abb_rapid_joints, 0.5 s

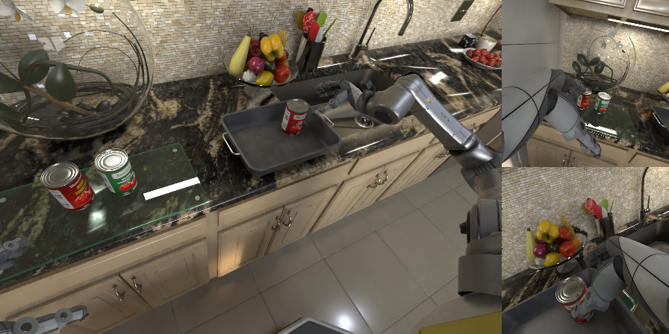R joints -39 56 58 120 -137 59 -85, 390 -686 157, 80 2 -60, 8 -99 8, 95, tips 10 -4 134, 25 107 136, 7 106 135, -11 107 131. L joints 57 45 -28 90 -94 54 -142, 671 37 258, -8 -75 -65, -95 26 -18, 104, tips 9 10 133, 25 -112 135, 6 -113 135, -11 -113 131. Torso joints 725. Camera 431 53 619, 12 -63 -77, -94 -31 11
T_ROB_R: MoveAbsJ [-39.3,55.5,57.6,119.6,-136.7,58.6,-85.1], vmax, fine, tool0;
T_ROB_R: g_MoveTo 94.9;
T_ROB_R: Set_thumb [9.6,-4.5,133.6];
T_ROB_R: Set_index [24.7,106.9,135.6];
T_ROB_R: Set_middle [6.6,106.4,135.4];
T_ROB_R: Set_ring [-11.3,107.4,131.4];
T_ROB_L: MoveAbsJ [56.9,45.5,-28.4,90.2,-93.9,53.8,-142.5], vmax, fine, tool0;
T_ROB_L: g_MoveTo 103.7;
T_ROB_L: Set_thumb [8.8,9.9,133.1];
T_ROB_L: Set_index [24.9,-112.5,134.8];
T_ROB_L: Set_middle [6.5,-112.5,135.3];
T_ROB_L: Set_ring [-11.4,-113.2,131.3];
Set_torso [725.3];

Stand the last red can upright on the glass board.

T_ROB_R: MoveAbsJ [-35.1,55.6,51.3,118.4,-142.6,58.5,-82.8], vmax, fine, tool0;
T_ROB_R: Set_index [24.6,106.2,135.6];
T_ROB_R: Set_middle [6.6,106.5,135.4];
T_ROB_R: Set_ring [-11.2,107.6,131.3];
T_ROB_L: MoveAbsJ [56.9,45.5,-28.5,90.2,-93.9,53.8,-142.5], vmax, fine, tool0;
